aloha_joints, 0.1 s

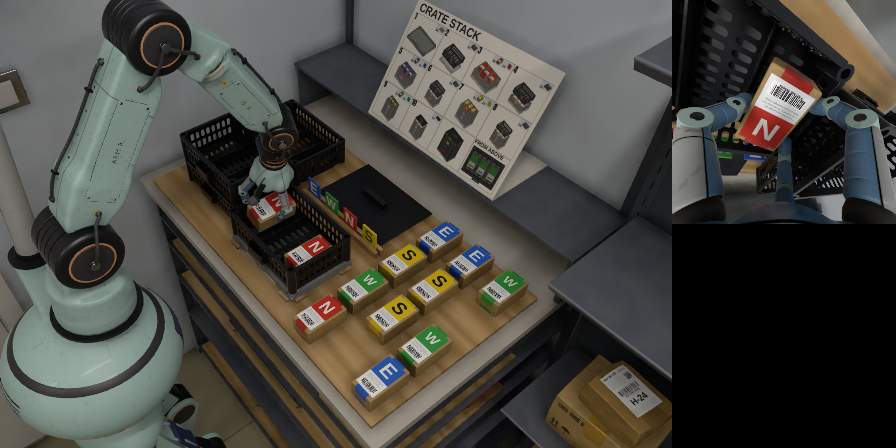R joints -2 22 121 26 34 -111, 406 74 117, 0 25 -97, -1 97 25, 65, tips 0 -47 147, 32 20 146, -31 19 146. Torso joints 312. Base. Camera -105 -831 1091, 43 55 -71, 79 -62 0
[-0.029, 0.389, 2.118, 0.454, 0.592, -1.940, 0.45, 0.000, -0.047, 0.147, 0.032, 0.020, 0.146, -0.031, 0.019, 0.146, 0.312, 0.000, 0.000, 0.000]

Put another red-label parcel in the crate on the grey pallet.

[-0.030, 0.402, 2.124, 0.461, 0.568, -1.959, 0.35, 0.000, -0.029, 0.144, 0.029, 0.007, 0.143, -0.031, 0.009, 0.145, 0.312, 0.000, 0.000, 0.000]
